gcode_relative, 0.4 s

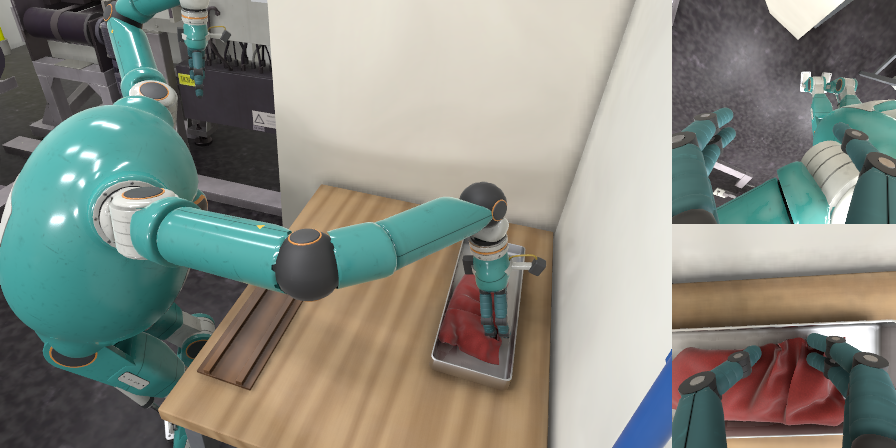R 656 -438 919, 25 -18 -95, -58 -82 0, 49, tips 0 -33 145, 12 32 147, -12 32 146. L 197 327 1101, -10 -1 -99, -1 -100 1, 106, tips 0 62 145, 12 -61 146, -12 -61 146. Base. Camera 209 -950 1583, 21 77 -60, 97 -26 1

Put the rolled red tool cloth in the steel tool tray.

T1 G91 G1 X0.7 Y1.9 Z20.3 A0.0 B0.0 C0.0 S48.5
T2 G91 G1 X0.0 Y0.0 Z0.0 A0.0 B0.0 C0.0 S106.9
